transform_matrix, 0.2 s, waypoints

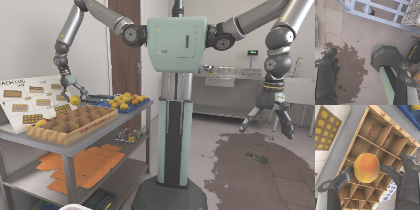R 106 -618 145, -10 21 -97, -39 89 23, 56, tips 0 -39 145, 23 78 145, 0 34 146, -23 79 145. L 431 364 163, 0 0 -100, 0 -100 0, 126, tips 0 76 145, 23 -74 147, 0 -74 147, -23 -74 147. Base. Camera 1098 89 421, -95 -17 -27, -18 98 2
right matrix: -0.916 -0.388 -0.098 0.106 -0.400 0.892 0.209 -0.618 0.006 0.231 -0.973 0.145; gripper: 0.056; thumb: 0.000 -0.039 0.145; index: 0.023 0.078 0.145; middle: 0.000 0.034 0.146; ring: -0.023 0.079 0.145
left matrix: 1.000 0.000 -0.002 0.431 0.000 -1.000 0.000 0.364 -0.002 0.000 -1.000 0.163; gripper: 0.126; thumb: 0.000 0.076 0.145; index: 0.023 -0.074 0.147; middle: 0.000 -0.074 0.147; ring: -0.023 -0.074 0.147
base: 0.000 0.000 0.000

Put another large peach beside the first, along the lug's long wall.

right matrix: -0.911 -0.400 -0.103 0.159 -0.412 0.887 0.208 -0.631 0.008 0.232 -0.973 0.145; gripper: 0.041; thumb: 0.000 -0.026 0.143; middle: 0.000 0.015 0.142
left matrix: 1.000 0.000 -0.003 0.432 0.000 -1.000 -0.001 0.365 -0.003 0.001 -1.000 0.162
